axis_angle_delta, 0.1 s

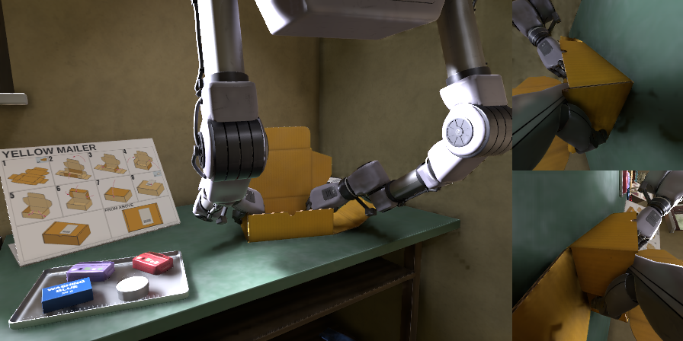R 353 -134 790, 74 -14 -66, 14 99 -6, 0, tips 11 38 124, 21 50 125, 5 50 124, -11 50 121, -28 48 109. L 375 91 799, 74 2 -67, 6 99 10, 19, tips 15 -33 123, 22 -69 125, 5 -66 124, -12 -64 122, -32 -64 109. Base. Camera -532 334 1109, 94 -29 -17, -30 -95 -3

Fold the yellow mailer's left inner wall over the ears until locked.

right position: -0.1 -0.1 -0.8; rotation: 0.00 -0.74 0.67 1.2; thumb: 0.8 3.2 -1.5; index: -0.2 -1.9 -0.9; middle: 0.0 -0.5 -0.3; ring: 0.0 -0.2 -0.1; little: 0.0 -0.2 0.0
left position: -0.1 0.0 0.1; rotation: 0.42 -0.70 0.57 0.8; gripper: 0.6; thumb: 0.1 -0.3 -0.1; index: 0.0 0.5 -0.1; middle: 0.0 0.1 0.0; ring: 0.0 0.0 0.0; little: 0.0 0.0 0.0
base: 0.0 0.0 0.0
